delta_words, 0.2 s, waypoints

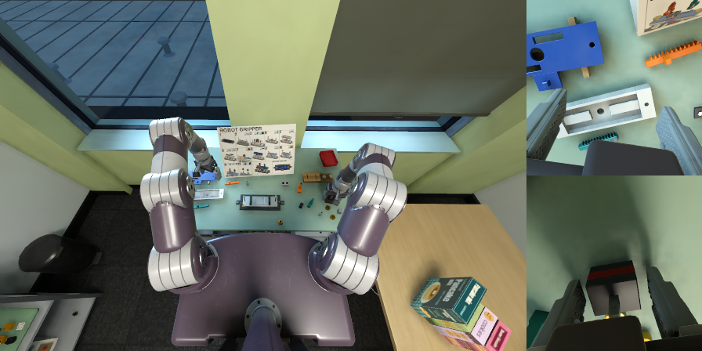R 368 884 406, -1 100 0, 98 1 -21, 65. L -279 788 504, 0 100 0, 92 0 -39, 94. Base. Head 0 58. Camera 911, 0 85 53, 100 0 0

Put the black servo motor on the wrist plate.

R left 1 tipaway 0 close 40 L right 0 tipaway 0 open 1 B500500500
